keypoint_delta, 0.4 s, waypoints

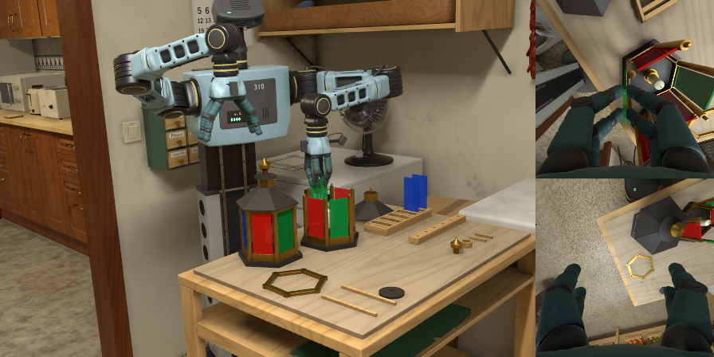R -104 243 1480, 0 100 0, 91 0 42, 112, tips 19 -66 131, 19 66 131, -19 66 131, -19 -66 131. L 123 444 1749, 0 100 0, 30 0 -95, 0, tips 19 7 130, 19 -7 131, -19 -7 131, -19 8 130. Base. Camera 616, -1 24 97, 100 6 0

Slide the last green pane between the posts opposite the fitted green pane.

R500500500500500500500500500 L504501492498501500499501500t500488494i500518491m500519490r500482491 B500500500
